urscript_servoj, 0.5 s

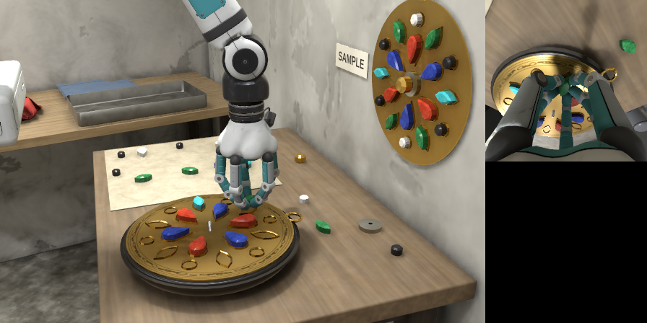R joints 18 38 111 1 31 80, 525 -153 68, 0 1 -100, -16 -99 -1, 18, tips 0 -19 147, 18 -5 147, 8 11 146, -10 16 146, -18 -6 147. Torso joints 748. Base. Camera 258 -916 470, 30 88 -38, 94 -33 -3
servoj([0.3216, 0.6598, 1.9428, 0.0122, 0.5382, 1.3965])
rq_move(226)
set_thumb([0.000, -0.019, 0.147])
set_index([0.018, -0.005, 0.147])
set_middle([0.008, 0.011, 0.146])
set_ring([-0.010, 0.016, 0.146])
set_little([-0.018, -0.006, 0.147])
set_torso([0.748])
set_base([0.000, 0.000, 0.0000])

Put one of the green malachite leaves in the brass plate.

servoj([0.3200, 0.6705, 1.9410, 0.0062, 0.5242, 1.4053])
rq_move(249)
set_thumb([0.000, -0.012, 0.144])
set_index([0.010, -0.006, 0.144])
set_middle([0.004, 0.006, 0.143])
set_ring([-0.008, 0.009, 0.144])
set_little([-0.011, -0.003, 0.143])
set_base([0.000, 0.000, -0.0001])
